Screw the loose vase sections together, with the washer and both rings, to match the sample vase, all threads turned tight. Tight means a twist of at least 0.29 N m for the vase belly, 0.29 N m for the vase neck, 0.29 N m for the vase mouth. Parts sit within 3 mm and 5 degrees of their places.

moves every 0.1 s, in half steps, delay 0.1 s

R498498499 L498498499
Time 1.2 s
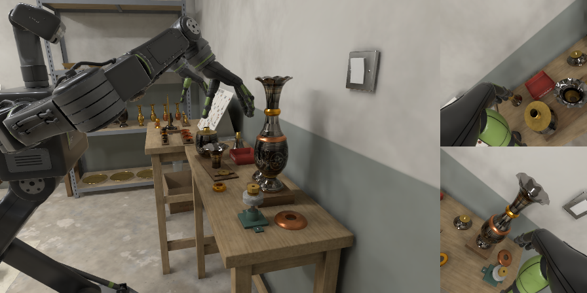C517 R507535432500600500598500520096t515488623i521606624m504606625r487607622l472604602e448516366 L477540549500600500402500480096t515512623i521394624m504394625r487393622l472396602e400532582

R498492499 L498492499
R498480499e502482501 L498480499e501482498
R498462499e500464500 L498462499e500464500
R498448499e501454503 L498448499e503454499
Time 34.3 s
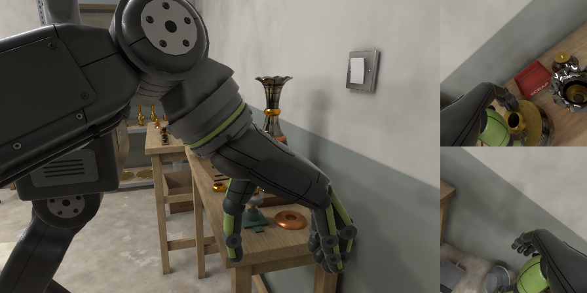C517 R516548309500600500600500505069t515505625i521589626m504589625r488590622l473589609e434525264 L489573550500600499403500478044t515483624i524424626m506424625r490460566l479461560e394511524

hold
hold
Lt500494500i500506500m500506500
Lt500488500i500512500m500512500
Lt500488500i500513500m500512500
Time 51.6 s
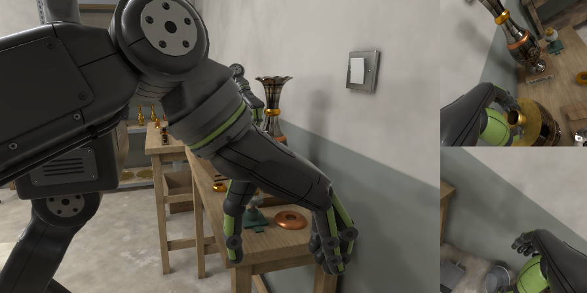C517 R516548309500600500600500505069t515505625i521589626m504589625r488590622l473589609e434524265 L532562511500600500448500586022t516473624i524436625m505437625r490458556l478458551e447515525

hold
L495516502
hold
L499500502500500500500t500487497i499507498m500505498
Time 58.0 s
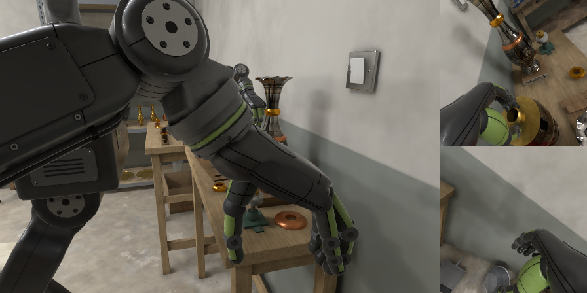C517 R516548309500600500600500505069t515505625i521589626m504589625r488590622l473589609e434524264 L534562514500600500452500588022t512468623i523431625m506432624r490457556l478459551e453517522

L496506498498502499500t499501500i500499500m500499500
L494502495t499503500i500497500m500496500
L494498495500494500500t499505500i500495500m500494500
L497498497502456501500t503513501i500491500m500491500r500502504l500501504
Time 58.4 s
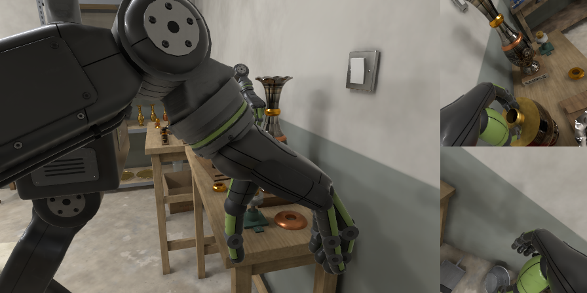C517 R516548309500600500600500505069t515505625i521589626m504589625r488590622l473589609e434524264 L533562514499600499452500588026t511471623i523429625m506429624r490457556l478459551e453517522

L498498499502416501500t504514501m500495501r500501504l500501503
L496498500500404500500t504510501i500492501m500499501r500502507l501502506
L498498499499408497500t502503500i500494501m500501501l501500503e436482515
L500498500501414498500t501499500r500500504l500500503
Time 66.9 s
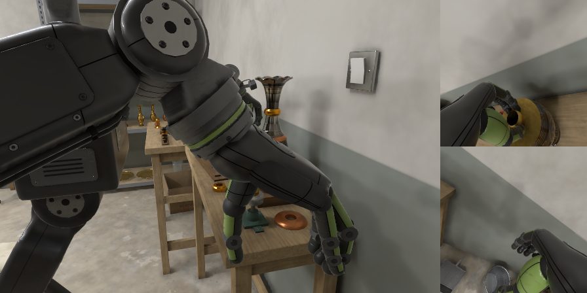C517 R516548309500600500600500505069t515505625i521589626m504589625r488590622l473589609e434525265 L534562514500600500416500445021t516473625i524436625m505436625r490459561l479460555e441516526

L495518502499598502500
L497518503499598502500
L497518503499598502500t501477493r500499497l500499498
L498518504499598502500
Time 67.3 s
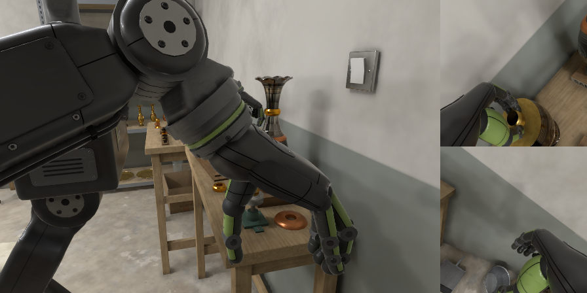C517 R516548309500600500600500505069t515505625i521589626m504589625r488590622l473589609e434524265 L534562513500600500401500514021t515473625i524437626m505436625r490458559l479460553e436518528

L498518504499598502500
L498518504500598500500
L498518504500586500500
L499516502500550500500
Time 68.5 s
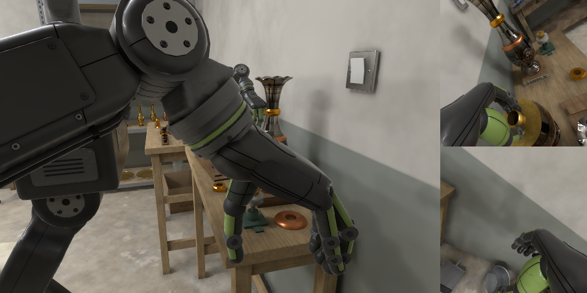C517 R516548309500600500600500505069t515505625i521589626m504589625r488590622l473589609e434525264 L534562514500600499452500588024t515474625i525436626m506435626r490458556l478459551e454521522

L501502503502448501500t499511499i500486499m500487499r500501504l501502503
L499502502502414501500t499511500i499486499m500492500l501502505
L495500502500404500500t500507500i499489500m501495501r500503504l500501504
L496500500501408498500t501500500i498493500r500501505l500500502
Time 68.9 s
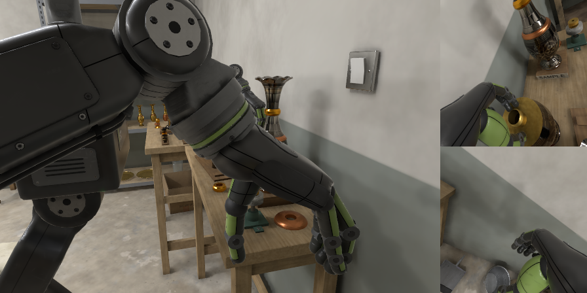C517 R516548309500600500600500505069t515505625i521589626m504589625r488590622l473589609e434524265 L534563514499600500420499560046t514484624i524422625m506424625r490459560l479461555e445521525

L498500499501412498500i499501500l500500502e457482513
L501502498500414500500t500497500i500504500r500499504l501501502
L500502500500416500500i501505500r500500502l501501502
L499502502501414503500l500500502
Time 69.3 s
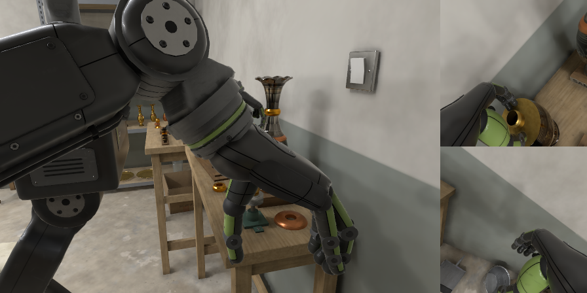C517 R516548309500600500600500505069t515505625i521589626m504589625r488590622l473589609e434525264 L534562514500600499400500500045t515483624i523422625m507424625r491460565l479461558e436518528

Re500502500 L498502504501410503500e529508494
L499502502501404503500
L500502500501396503500
L500502500501392503500e584494475
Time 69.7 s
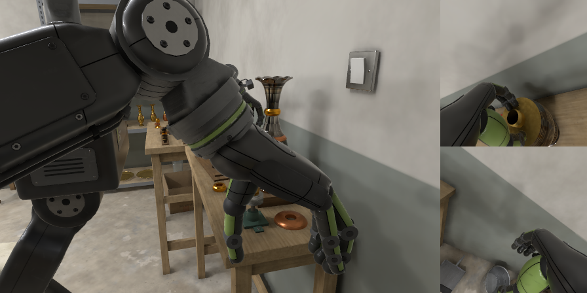C517 R516548309500600500600500505069t515505625i521589626m504589625r488590622l473589609e434525264 L534562514500600499423499437044t515482624i524423625m507424625r491460566l478461559e441519526

L500502500501392503500m499500500
L497502501501392503500e592496458
Re500500500 L496502500501394503500e588486452
L496502498501426503500i500501501m500500501
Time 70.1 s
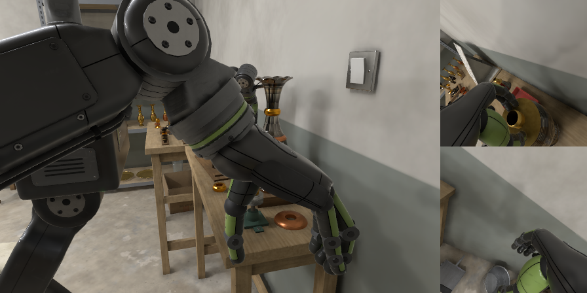C517 R516548309500600500600500505069t515505625i521589626m504589625r488590622l473589609e434525265 L535563514501600499491499400043t515482624i524423625m506424625r491460566l478461559e458518520

L496500498501468503500
L496500500
hold
Lt500497500i500505500m500504500
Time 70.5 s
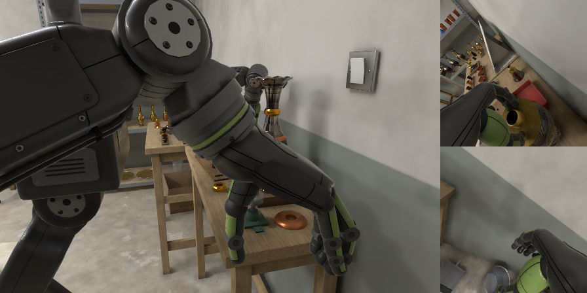C517 R516548309500600500600500505069t515505625i521589626m504589625r488590622l473589609e434525265 L535562514501600500515500401043t515482624i524424626m506424626r491460566l478461559e466516515

L496504500t500489501i500513500m500513500
L494508499497500503500i500513500
L494512499t500489500i499507499m500513499
L495516498497504503500t500501499i499505499m499507499
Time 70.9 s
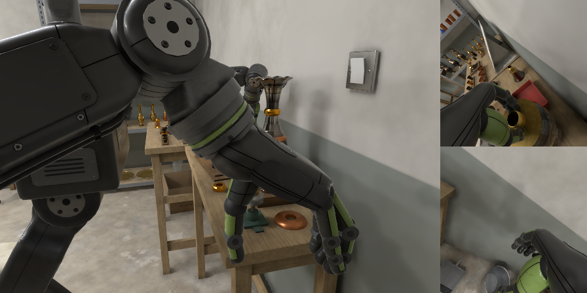C517 R516548309500600500600500505069t515505625i521589626m504589625r488590622l473589609e434525265 L534562514500600500515500401027t515475625i524436626m507431626r491460566l478461559e466516515

L495518498497532503500t499498499i500502499
L494516499497568503500t500491498i499506499m499504499
L495514498497590503500t500482496i499509498m500506498r500500498l501499498
L495514498497596503500t500475492i498513496m500509496r500500497
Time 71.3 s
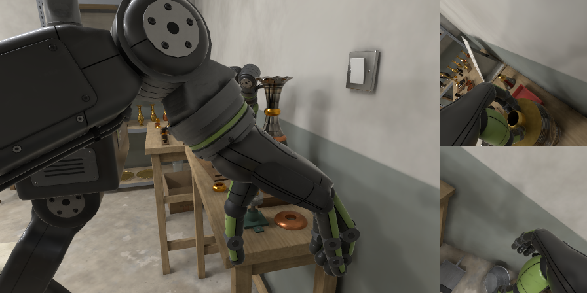C517 R516548309500600500600500505069t515505625i521589626m504589625r488590622l473589609e434525265 L534562514500600500483500401024t517474625i524435626m506434625r491460566l478461559e461517518

L495514498497596503500t499477493l501499497
L494514499497596503500i498513496r500500497
L494514499497596503500t500479493r500500497l500500498
L494516499497596503500l500500498
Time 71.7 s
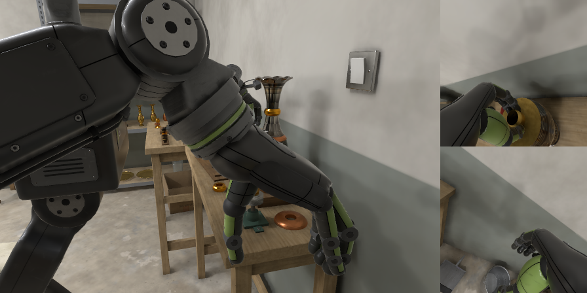C517 R516548309500600500600500505069t515505625i521589626m504589625r488590622l473589609e434525265 L534563514500600500424500436022t515472624i524436625m506435625r491460562l479460556e445518525

L496516500497596503500r500500497l500500498
L495518502497596501500
L495518502499594502500r499499497l500499498
L497516503499594502500
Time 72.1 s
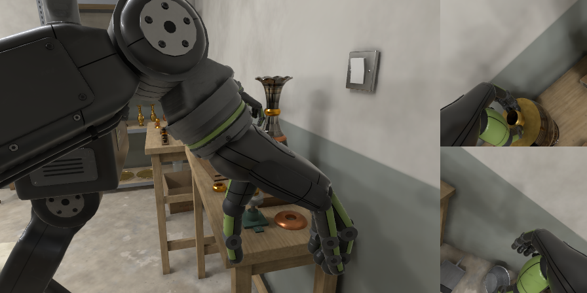C517 R516548309500600500600500505069t515505625i521589626m504589625r488590622l473589609e434525265 L534563514500600499400500499022t514472624i524436625m506434625r491460559l479460554e436519528

L497518503499596502500
L497518503499596502500t503479494r500499499l500499498
L497518503499596502500
L499518502499596502500
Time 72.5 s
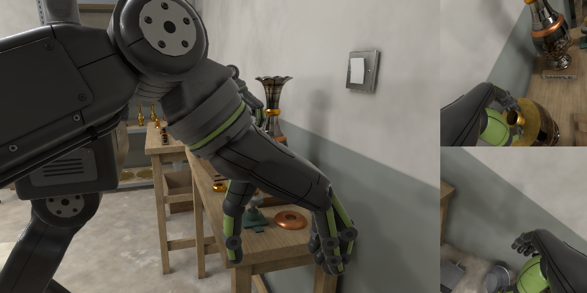C517 R516548309500600500600500505069t515505625i521589626m504589625r488590622l473589609e434525265 L534563514500600500422500563022t514472624i524436625m506434625r490459557l478458552e442522526

L497516501497570501500i498514496r500499499
L497516501497532501500t502479493i498513496m499510496
hold
L497516501500502500500r500498499
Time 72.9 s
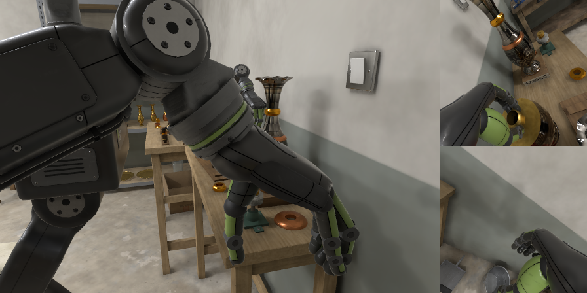C517 R516548309500600500600500505069t515505625i521589626m504589625r488590622l473589609e434525265 L534563514499600499452500588021t515472624i524436625m506435625r490458556l478458551e454523521

hold
L501500503500500500500t502480494i499511497m500508497
L501502503t501491498i499505499m500504499r500501500
L499506502498502499500t500501500i500499500m500499500
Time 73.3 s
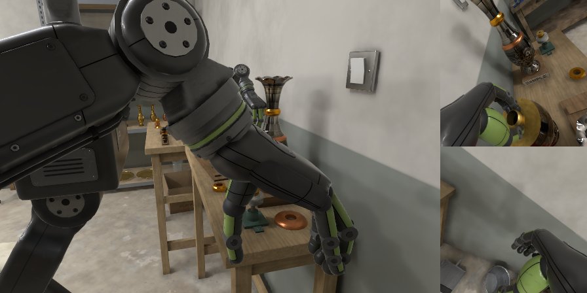C517 R516548309500600500600500505069t515505625i521589626m504589625r488590622l473589609e434525265 L534563514499600500452500588022t515472624i524437625m506435625r490457556l478458551e454523521

Lt500503500i499497500m500497500
L499502502500500500500t500504500i500495500m500495500
L501500503502470501500t500510500i500488500m500489500r500500503l500501501
L501500503502430501500t500511500i500487500m500492500r500501504l501502505
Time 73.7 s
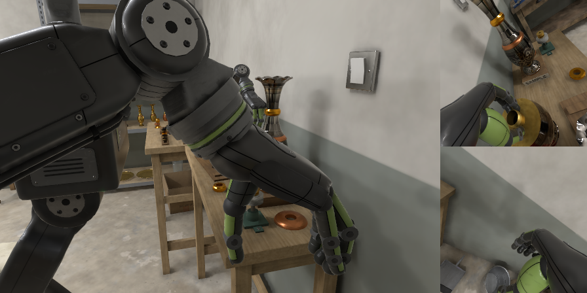C517 R516548309500600500600500505069t515505625i521589626m504589625r488590622l473589609e434525264 L534563514499600499450500587028t515475624i524433625m506431625r490458556l478458551e455523521

L497500501500408500500i500487499m501493500r500502507l500501504
L496500500501406498500t500502501i500491500m501497501l501502504
L498500499501410498500t500499500m501498501r499500504l501502503e447484515
L500500500500412500500t500498500i500502501r500500503l501502503
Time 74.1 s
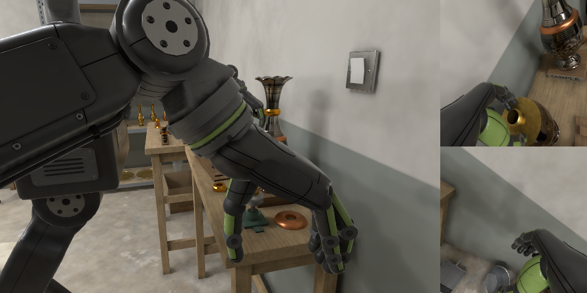C517 R516548309500600500600500505069t515505625i521589626m504589625r488590622l473589609e434525264 L534563514499600500408499539048t515484624i524419625m507423625r490460563l479460556e440522526

L500500500500412500500i500505501r500500502l500500502
L500502500501410503500t500499500i500505500r500500502
L499502502501410503500i500503500m499501500l500500501
L499502502501406503500m499501500l500500501
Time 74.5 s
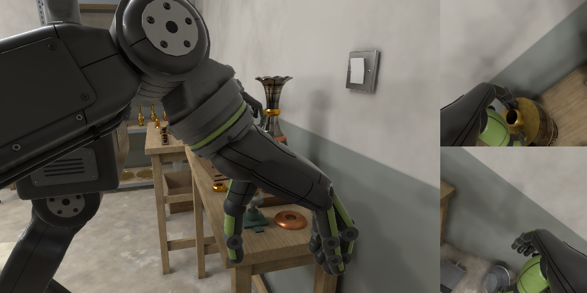C517 R516548309500600500600500505069t515505625i521589626m504589625r488590622l473589609e434525264 L534563514499600499403499475045t515483624i524423626m507422625r490460565l479461558e436520528

L499502502501400503500i500501500m499501501l500500501
L500502500503396503500m500501501
L500502500503394503500m500501501
L500502500501394503500
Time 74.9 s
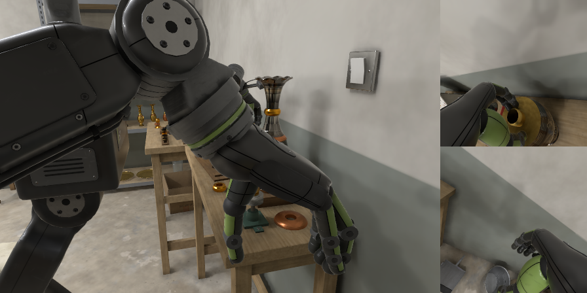C517 R516548309500600500600500505069t515505625i521589626m504589625r488590622l473589609e434525265 L534562514500600499445499416043t515482624i524425625m506424625r490460566l478461559e447520524

L497502501501396503500e589496455
L496502500500426504500
L496502498500466504500
hold
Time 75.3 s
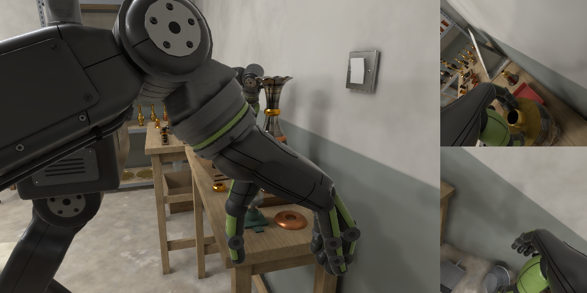C517 R516548309500600500600500505069t515505625i521589626m504589625r488590622l473589609e434525265 L535562514500600500504500400043t515482624i524425625m506425626r490460566l478461559e463520517

L494502499
Lt500498500i500503500m500503500
L496504500t500488500i500512500m500513500
L496508498498500499500i500512500
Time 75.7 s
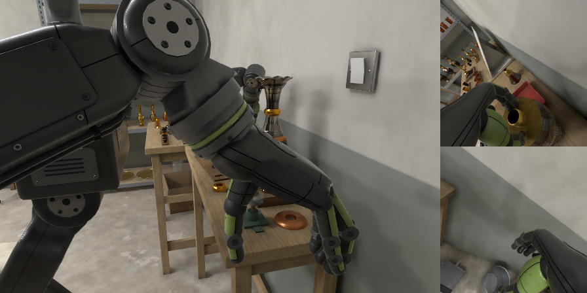C517 R516548309500600500600500505069t515505625i521589626m504589625r488590622l473589609e434525265 L534563514499600500506500400041t515481624i524426625m506426626r490460566l478461559e464520516

L496510498t500489500i500512500m500506500
L497514497497502501500t500501500m500494500
L497516497497530503500t500495498i499504498m500504498
L499516497497568503500t501487496i498508497m500509497r500500497l501499498
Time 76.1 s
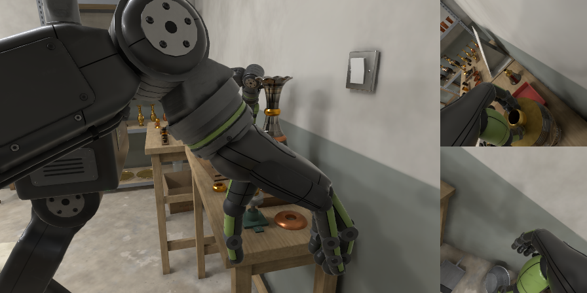C517 R516548309500600500600500505069t515505625i521589626m504589625r488590622l473589609e434525265 L534562515501600501504501400026t515474625i525434627m506432626r490460566l478461559e464520516

L496516498497592503500t502478493i498512496m499514495
L496514498497598503500m499510497r500500497l501499497
L497514497497598503500t502480494r500500497
L497514497497600503500m500509497l500500498
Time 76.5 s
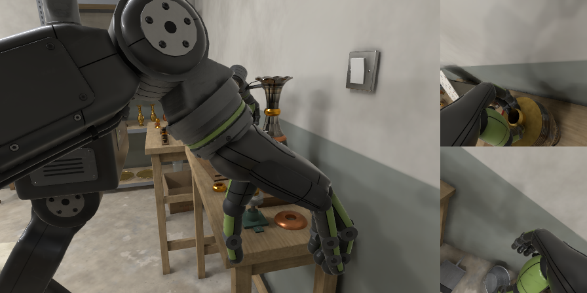C517 R516548309500600500600500505069t515505625i521589626m504589625r488590622l473589609e434525265 L534563515501600500443501418022t515472624i524434625m506436625r490460563l479460557e451521523

L498516495497600503500t502481494r500500497l500500498
L496516494497598503500
L495516496497598503500r500500497l500499498
L496518498498598504500
